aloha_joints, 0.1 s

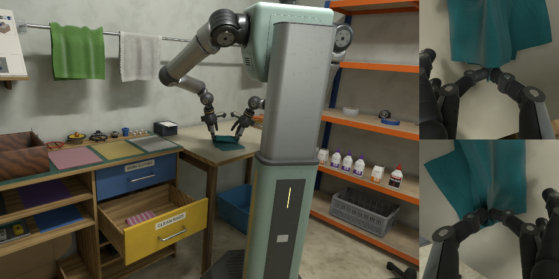R joints 8 0 -21 88 -41 -70 71, 511 14 829, 26 30 -92, 96 -18 22, 0, tips 0 -11 143, 23 78 145, 0 7 144, -23 78 145. L joints 44 38 -68 86 -58 -26 106, 533 152 828, 17 -25 -95, -96 16 -21, 0, tips 0 10 144, 23 -78 145, 0 -7 145, -23 -80 145. Torso joints 870. Base. Camera -1039 490 1286, 94 -19 -29, -18 -98 6
[0.773, 0.667, -1.190, 1.498, -1.014, -0.458, 1.858, 0.00, 0.000, 0.010, 0.144, 0.023, -0.078, 0.145, 0.000, -0.007, 0.145, -0.023, -0.080, 0.145, 0.135, -0.003, -0.359, 1.539, -0.715, -1.215, 1.234, 0.00, 0.000, -0.011, 0.143, 0.023, 0.078, 0.145, 0.000, 0.007, 0.144, -0.023, 0.078, 0.145, 0.870, 0.000, 0.000, 0.000]

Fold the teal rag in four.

[0.773, 0.667, -1.190, 1.497, -1.013, -0.458, 1.858, 0.00, 0.000, 0.006, 0.141, 0.023, -0.078, 0.145, 0.000, 0.002, 0.141, -0.023, -0.078, 0.145, 0.135, -0.003, -0.359, 1.539, -0.715, -1.215, 1.234, 0.00, 0.000, 0.002, 0.137, 0.023, 0.078, 0.145, 0.000, -0.012, 0.134, -0.023, 0.077, 0.145, 0.870, 0.000, 0.000, 0.000]
